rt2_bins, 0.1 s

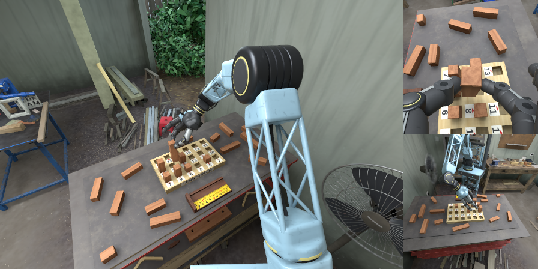R 672 321 221, -37 61 -70, 90 41 -12, 25, tips 0 -25 175, 30 95 176, 0 23 177, -30 95 176. Base. Camera 25 203 823, 76 -1 -65, -2 -100 0

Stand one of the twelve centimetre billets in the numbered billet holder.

0 129 130 119 131 123 133 238 128 128 128 128 128 128 128 128 128 128 128 128 128 128 128
